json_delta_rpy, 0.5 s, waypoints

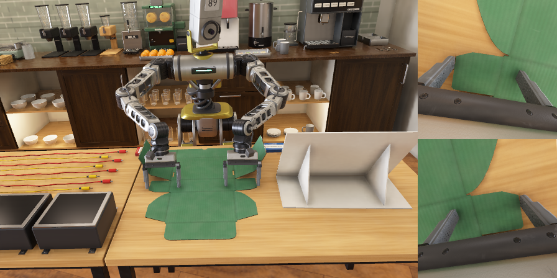R 618 -160 16, 31 2 -95, -2 -100 -2, 110. L 620 140 16, 31 -2 -95, 0 -100 2, 110. Base. Camera 1588 49 702, -89 -2 -46, -1 100 -4

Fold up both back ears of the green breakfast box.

{"right": {"position": {"x": -0.1, "y": 9.5, "z": 19.9}, "rotation": {"roll": -0.1, "pitch": 0.1, "yaw": 0.6}}, "left": {"position": {"x": -0.9, "y": -8.9, "z": 18.5}, "rotation": {"roll": 0.0, "pitch": 0.3, "yaw": -0.4}}, "base": {"forward": 0.0, "left": 0.1, "turn_left": 0.0}}
